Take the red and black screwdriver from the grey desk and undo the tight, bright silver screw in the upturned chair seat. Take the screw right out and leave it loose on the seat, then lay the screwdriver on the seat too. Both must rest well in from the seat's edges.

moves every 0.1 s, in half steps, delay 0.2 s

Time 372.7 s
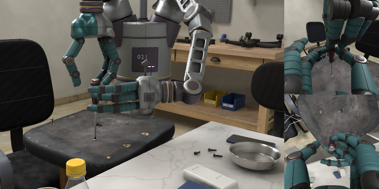C514 R455561559501600500589500546082t500436732i537533735m500547735r463534735e405436654 L460574556400500492492500600025t500526731i537394739m500473733r463429744e564507652

R522496513
R522496513
R521496511
R518496511
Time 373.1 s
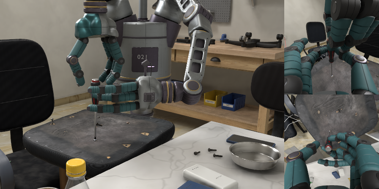C514 R459561562500600500589500546082t500436732i537533735m500547735r463534735e407435654 L460574556400500493493500600025t500526731i537394739m500473733r463429744e563508652

R514496509
hold
hold
hold
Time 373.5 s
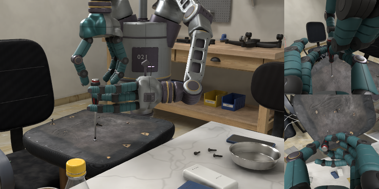C514 R462561563500600500589500546082t500436732i537533735m500547735r463534735e407434654 L460574556400500493493500600025t500526731i537394739m500473733r463429744e563508652

Rr500488498
Rr500484495
Rr500484495
Rr500485494
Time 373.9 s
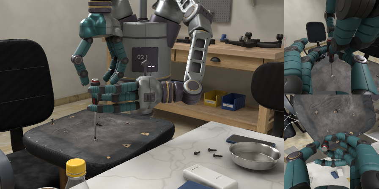C514 R462561563500600500589500546082t500436732i537533735m500547735r463525733e407434654 L460574556400500492492500600025t500526731i537394739m500473733r463429744e563508652

Rr500485494
Rr500485494
Rr500487494
Rr500488495
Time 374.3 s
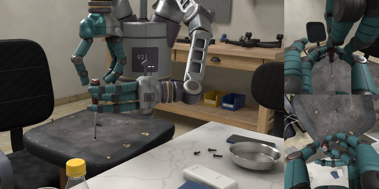C514 R462561563500600500589500546082t500436732i537533735m500547735r463506726e407434654 L460574556400500492492500600025t500526731i537394739m500473733r463429744e563508652

Rr500491496
hold
hold
Li500507501r500504499
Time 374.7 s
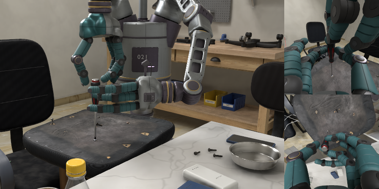C514 R462561563500600500589500546082t500436732i537533735m500547735r463494720e407434654 L460574556400500492492500600025t500526731i537394739m500473733r463429744e563508652

Lr500518500
Li500507501r500518500
Li500506500r500518499
Li500506500r500517498
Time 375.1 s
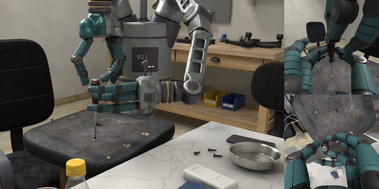C514 R462561563500600500589500546082t500436732i537533735m500547735r463494720e407434654 L460574556400500492492500600025t500526731i537401740m500473733r463443744e563508652

Li500506500r500517498
Li500506500r500517497
Li500506500r500517496
Li500506500r500517496
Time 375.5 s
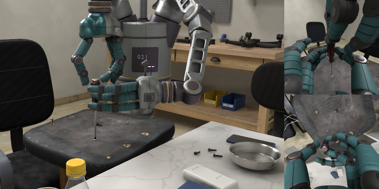C514 R462561563500600500589500546082t500436732i537533735m500547735r463494720e407434654 L460574556400500492492500600025t500526731i537408740m500473733r463463742e563508652

Li500506500r500516495
hold
hold
Li500505499r500516494
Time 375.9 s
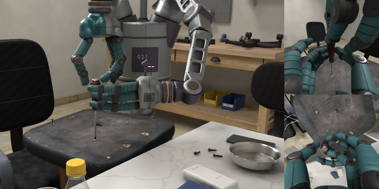C514 R462561563500600500589500546082t500436732i537533735m500547735r463494720e407434654 L460574556400500492492500600025t500526731i537416739m500473733r463477738e563508652

hold
Li500505499
Li500505499
Li500505499
Li500505499
Li500505499
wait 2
Li500505498r500516494
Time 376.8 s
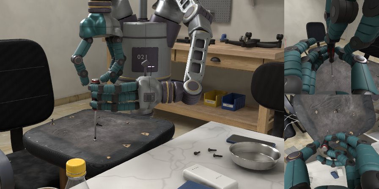C514 R462561563500600500589500546082t500436732i537533735m500547735r463494720e407434654 L460574556400500492492500600025t500526731i537429737m500473733r463478737e563508652

hold
Li500505498
Li500503499
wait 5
Ri500486497m500492502
Ri500484495
Ri500484495m500491501
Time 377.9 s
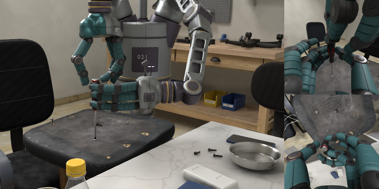C514 R462561563500600500589500546081t500436732i537531734m500546735r463494720e407434654 L460574556400500492492500600025t500526731i537435735m500473733r463478737e563508652

Ri500485494m500489500
Ri500485494m500488499
Ri500485493m500488499
Ri500486493m500491499
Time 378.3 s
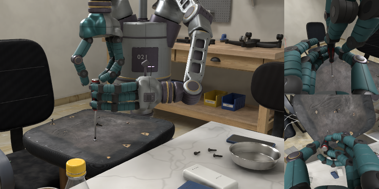C514 R462561563500600500589500546068t500436732i537510727m500532736r463494720e407434654 L460574556400500492492500600025t500526731i537435735m500473733r463478737e563508652

Ri500486492
Ri500486492m500497499
Ri500490493
Ri500493494
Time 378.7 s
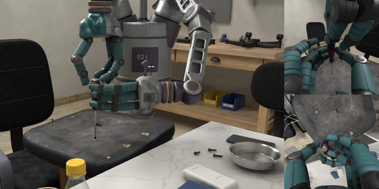C514 R462561563500600500589500546059t500436732i537492718m500524735r463494720e407434654 L460574556400500492492500600025t500526731i537435735m500473733r463478737e563508652

Ri500496495
hold
R501498501500500503500i500499498 L503504506
R501500501501500507500
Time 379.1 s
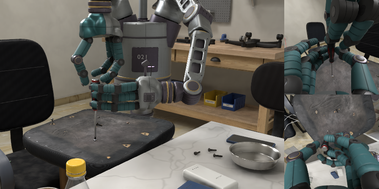C514 R462561563500600500589500546059t500436732i537485711m500523734r463494720e407434654 L460574556400500492492500600025t500526731i537435735m500473733r463478737e563508652

R501502501504500510500
R503504500504500513500
R500506500502500514500
R500504500502500514500
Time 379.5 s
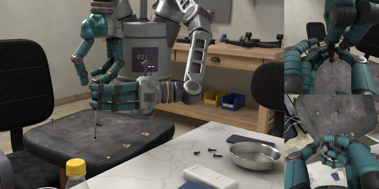C514 R461562563494600502589504546059t500436732i537485710m500523734r463494720e412435651 L460574556400500492492500600025t500526731i537435735m500473733r463478737e563508652

R500502500502500511500
R500500500501500510500
R499500501 L501504504
hold
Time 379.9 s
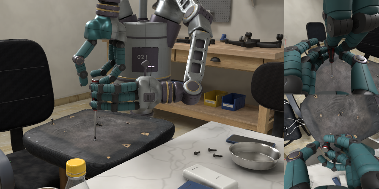C514 R461563562485599504588511546059t500436732i537485710m500523734r463494720e418436649 L460574556400500493493500600025t500526731i537435735m500474733r463479737e563508652

R500498503500500500500r500498499
hold
Rr500497499
R499498501r500497498
hold
